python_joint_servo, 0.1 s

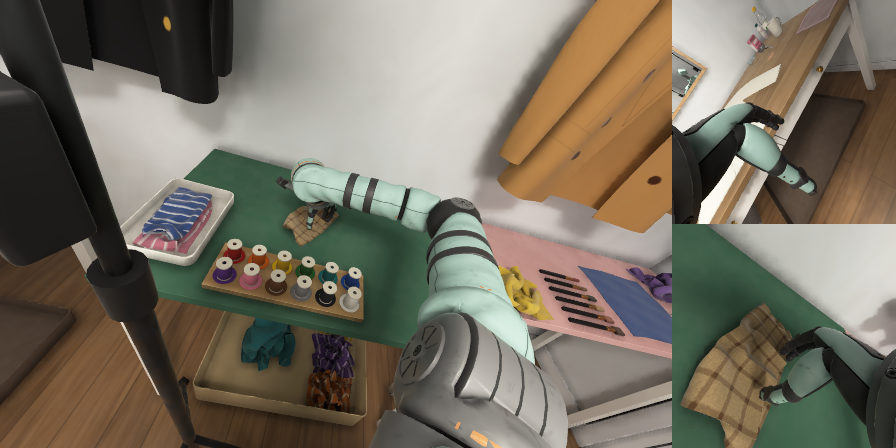R joints 31 86 -21 97 88 -116 150, 483 -568 27, 0 0 -100, -3 -100 0, 54, tips 13 7 105, 18 74 106, 3 73 105. L joints 90 63 -55 95 88 -98 90, 666 220 168, 0 0 -100, -99 -16 0, 81, tips 13 10 103, 18 -89 104, 3 -89 105. Torso joints 110. Base. Head -55 30. Camera 213 -75 497, 31 -71 -63, -78 -57 26
right.servo_j([0.542, 1.501, -0.371, 1.700, 1.538, -2.019, 2.620])
right.gripper.move(0.054)
right.move_thumb(0.013, 0.007, 0.105)
right.move_index(0.018, 0.074, 0.106)
right.move_middle(0.003, 0.073, 0.105)
left.servo_j([1.578, 1.104, -0.965, 1.657, 1.531, -1.702, 1.575])
left.gripper.move(0.081)
left.move_thumb(0.013, 0.010, 0.103)
left.move_index(0.018, -0.089, 0.104)
left.move_middle(0.003, -0.089, 0.105)
torso.move(0.110)
base.move(0.000, 0.000, 0.000)
head.move(-0.961, 0.522)

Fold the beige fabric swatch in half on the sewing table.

right.servo_j([0.539, 1.500, -0.366, 1.684, 1.528, -2.004, 2.599])
right.gripper.move(0.042)
right.move_thumb(0.013, 0.013, 0.105)
right.move_index(0.018, 0.069, 0.106)
right.move_middle(0.003, 0.071, 0.105)
